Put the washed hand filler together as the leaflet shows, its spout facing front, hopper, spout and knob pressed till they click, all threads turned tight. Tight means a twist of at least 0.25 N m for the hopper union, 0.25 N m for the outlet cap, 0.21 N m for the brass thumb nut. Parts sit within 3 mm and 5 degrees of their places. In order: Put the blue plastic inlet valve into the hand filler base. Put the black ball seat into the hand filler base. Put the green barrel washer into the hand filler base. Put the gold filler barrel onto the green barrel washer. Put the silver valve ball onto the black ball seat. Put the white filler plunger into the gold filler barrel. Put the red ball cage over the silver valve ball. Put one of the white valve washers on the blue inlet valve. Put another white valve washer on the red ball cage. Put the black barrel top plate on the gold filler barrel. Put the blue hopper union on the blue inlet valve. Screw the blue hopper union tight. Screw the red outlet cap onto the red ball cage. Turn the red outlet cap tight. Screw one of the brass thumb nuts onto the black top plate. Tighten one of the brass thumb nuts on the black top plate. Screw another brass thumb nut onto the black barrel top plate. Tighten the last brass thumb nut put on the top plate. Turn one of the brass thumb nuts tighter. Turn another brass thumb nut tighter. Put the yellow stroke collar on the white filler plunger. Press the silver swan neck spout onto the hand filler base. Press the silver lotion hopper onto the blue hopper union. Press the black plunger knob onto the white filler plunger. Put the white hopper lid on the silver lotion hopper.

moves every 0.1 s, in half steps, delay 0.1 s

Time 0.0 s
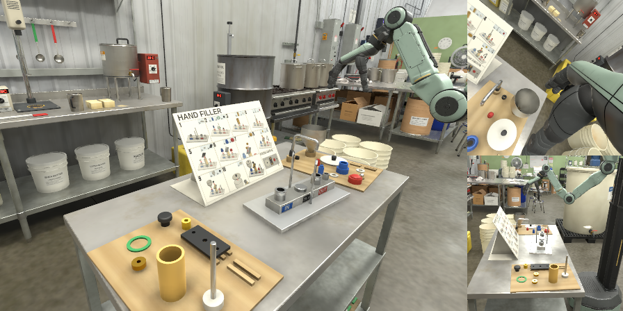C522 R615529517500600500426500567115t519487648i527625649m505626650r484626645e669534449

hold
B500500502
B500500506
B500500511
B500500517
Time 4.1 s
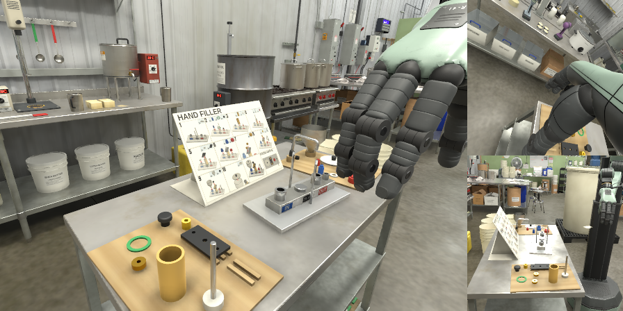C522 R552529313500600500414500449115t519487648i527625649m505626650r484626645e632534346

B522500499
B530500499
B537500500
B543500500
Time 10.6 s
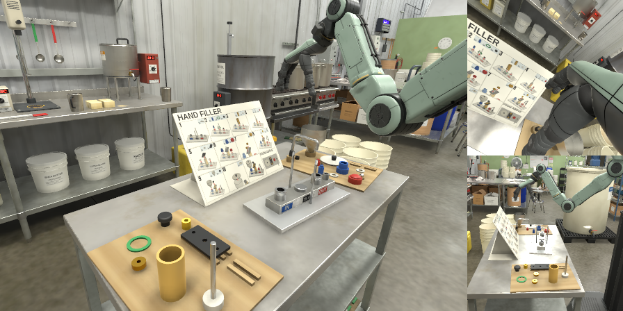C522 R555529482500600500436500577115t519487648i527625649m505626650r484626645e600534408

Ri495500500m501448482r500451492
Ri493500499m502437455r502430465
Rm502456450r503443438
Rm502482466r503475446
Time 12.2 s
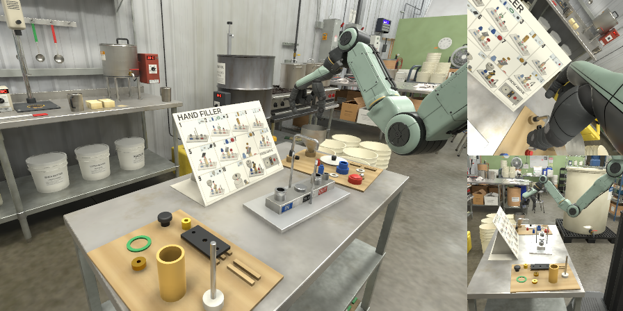C522 R570551485508599510418500558046t520509649i520597644m508552590r486549580e610543400

R546590507512476493500t501509484i501496492
R545590506513476495500t502507486i501496495
R544590504511474496500t501505491
R544590504511474496500t500501499i500500499
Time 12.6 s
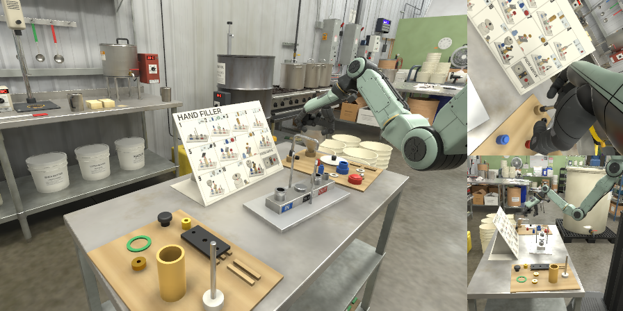C522 R580571488509597521409500541030t522521631i522589631m508552590r486549580e617550392

R543592502513474495500t500507498i501494498m500500497r500500498
R538584501514476496500t500500499i500499500m500500499r500499500
R531574501511482498500t500499500i500499499r500500501
R521562499506488499500t501504499i501495499m500500499r500500499
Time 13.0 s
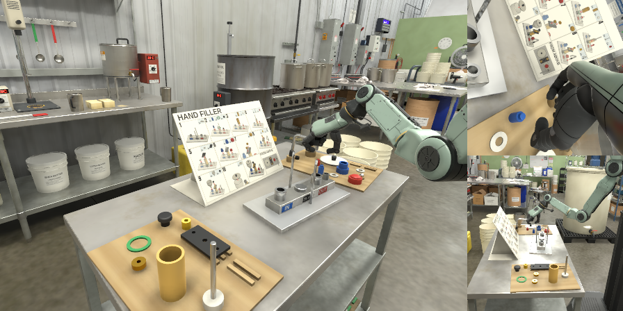C522 R588591489507595531403500523025t522525629i522586630m508552589r487548579e622554386

R509548499503492498500t501501499i500501500m500501501r500501500
R504528500t500500499
R500510500t500498500m500500501r500500501
hold
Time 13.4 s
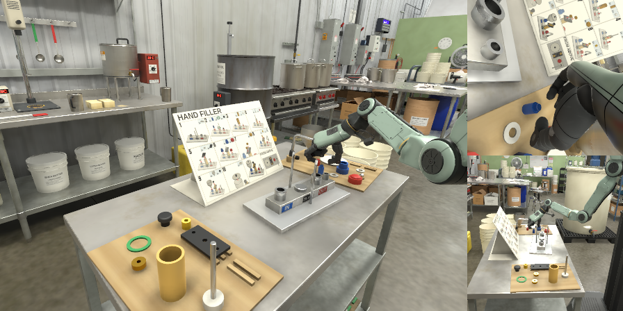C522 R591600489506594533402500518025t522525628i522587630m508553589r487549579e624554384

hold
R499502498
R498520497t500504500i500496500
R497536495t500505500i500495500
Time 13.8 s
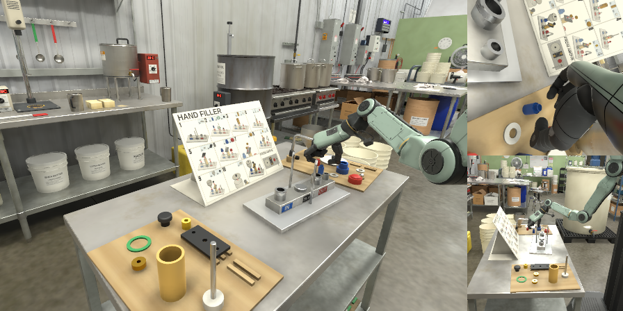C522 R590600489506594534402500518026t522525629i522587630m508552589r487549580e624555384

R498532497
R499522498t500503500i501495500
Ri501495500
R502502499501500502500t500502500i501495500
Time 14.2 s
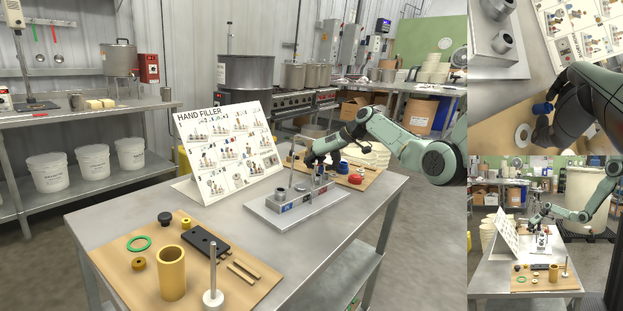C522 R590607488506594533402500518017t522531629i523581630m508552589r487549580e624555383

Rt500502500i500495500
R500500500t500503500i500496500
Rt500504500i500495500
Rt500504500i501495500
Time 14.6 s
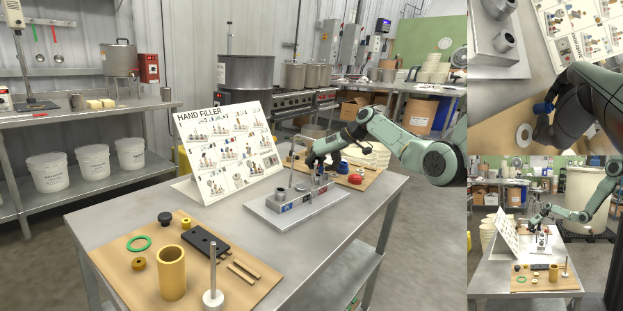C522 R590607488506594534402499518011t522534629i524575630m508552589r487549580e624555382

Rt500504500i501495500
Rt500500499i500499499
Rt500502498i500498498m500500498r500500497
Rt501505497i501496497m500500496r500500496
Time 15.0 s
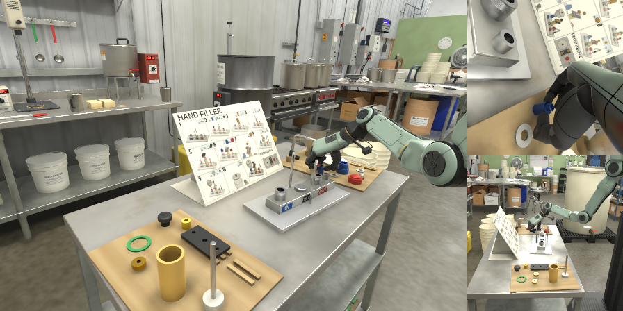C522 R590606488506594534402499518009t522535629i524573631m508552589r487549580e624555383

hold
Rt500505499i501494498m500500496r500500497
Rm500500496r500500497
Rm500500496r500500497
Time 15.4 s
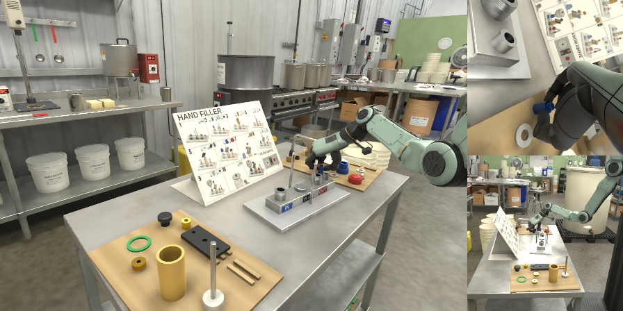C522 R590607488506594534402499518007t523537628i524572630m508552584r487549575e624555383

R500496500m500500496r500501497
R497482499m500500496r500501497
R491466496500502500500
R473454490500504500500m500501497r500501497
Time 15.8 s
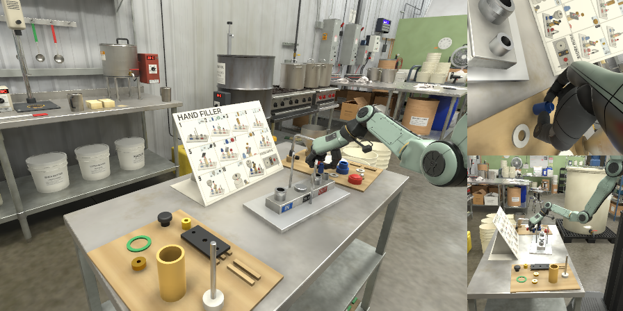C522 R590604488506594534402499518007t522537629i524572630m508552579r487550571e624555383

R458446483500506500500
R441442475500510500500
R430442467499512498500t501505498m500501499r500501498
R427442464499512498500
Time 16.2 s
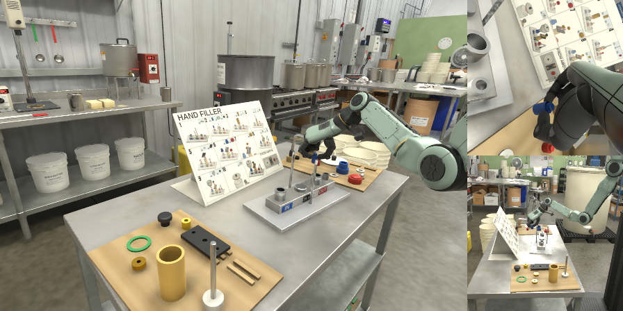C522 R581593484507594534403499523007t522537629i524572630m508553576r486550568e621556380

R430440460500512500500
R434440455501512502500
R436440452498512501500
R439442448498512501500
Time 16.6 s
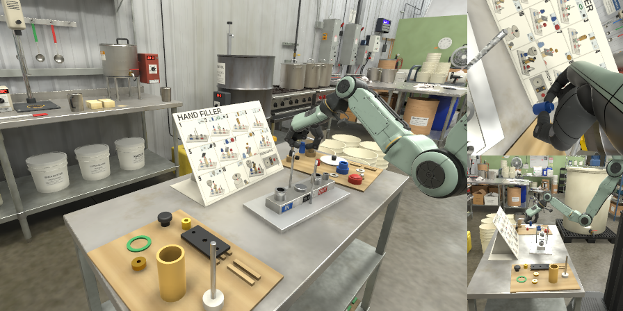C522 R564578474511594533406500534008t522537629i524572630m508554576r486551567e615557376

R441440444500512500500
R445442439500512500500
R449442437498514501500
R453444433498514501500
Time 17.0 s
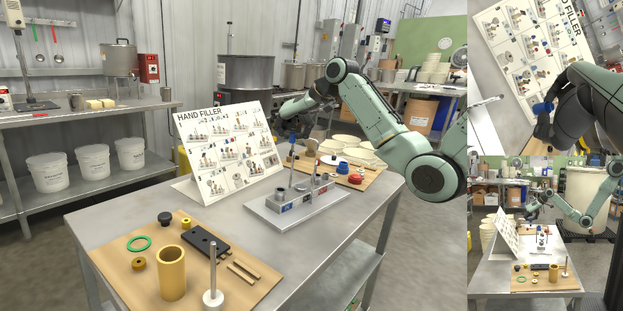C522 R552565461514594531410499543008t522537629i524572630m508554576r486551567e609558372

R457452428500514500500
R463488422499516498500
R468524419497516499500
R475548419498514501500
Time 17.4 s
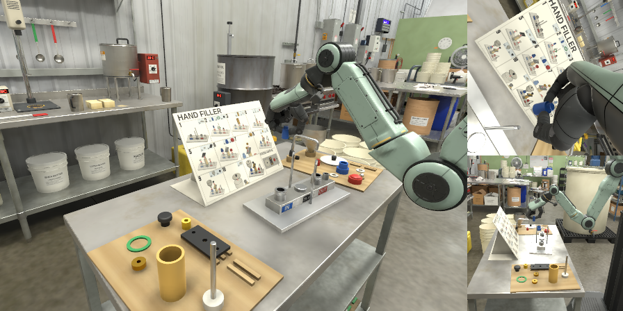C522 R543559444518594529415499553008t522537629i524572630m508554576r486551567e604558367

R483560424500514500500
R488564426500514500500
R493566430500512500500
R498568450500508500500
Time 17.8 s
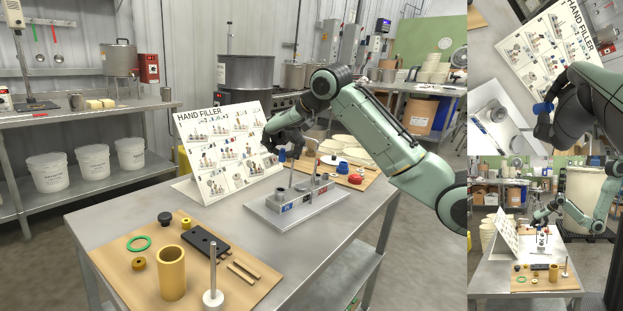C522 R540572427521594527422499562008t522537629i524572630m508554576r486551567e611562353

R500568472498504501500
R501556490
R501542497
R500522500500500500500
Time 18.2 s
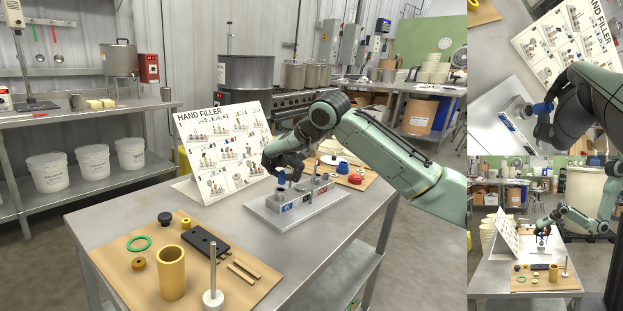C522 R540586421521594526424499565008t522537629i524572630m508554576r486551567e618564346

hold
hold
R501500502489500513500
R504502502479500524500
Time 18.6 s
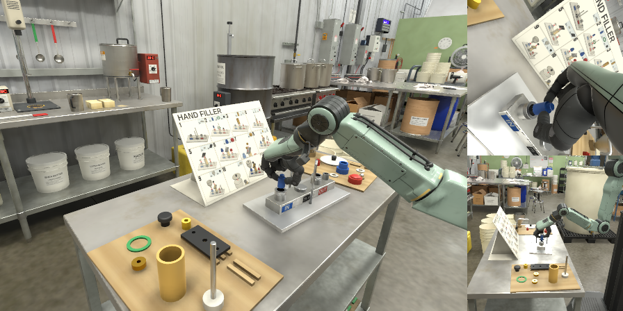C522 R539587421520595525424499565008t522537629i524572630m508554576r486551567e619564345

R506502506476500526500
R506504506478500522500
R502508503487500513500
R500512500
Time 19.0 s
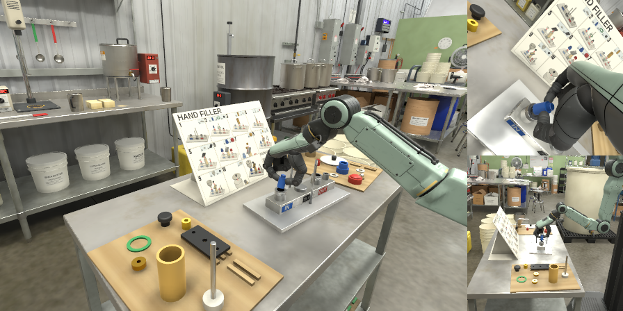C522 R540589422503600509424497565008t522537629i524572630m508554576r486551567e621564345

R501508502
R504504502
R505500504503500498500
R502500503506500494500
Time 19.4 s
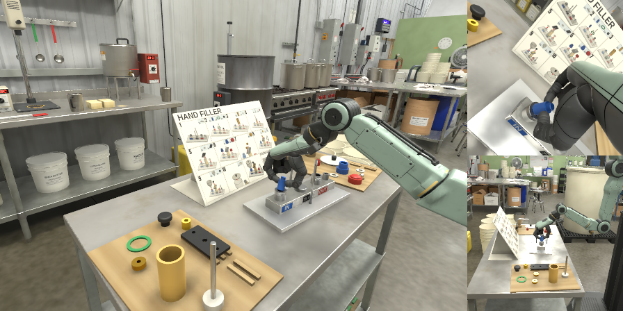C522 R540590422503600508424497565008t522537629i524572630m508554576r486551567e622564345

R500500500511500491500
R498500497515500486500
R496502493517500485500
R494502494517500485500
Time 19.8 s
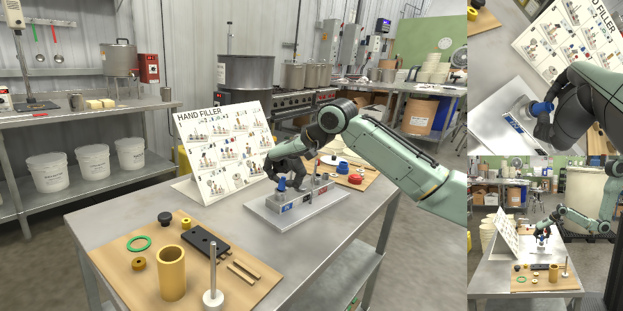C522 R540590422511598518424497565008t523537629i524572630m508554576r486551567e622564344

R495504496515500486500
R495504496513500487500
R498506497
R499508498500500500500
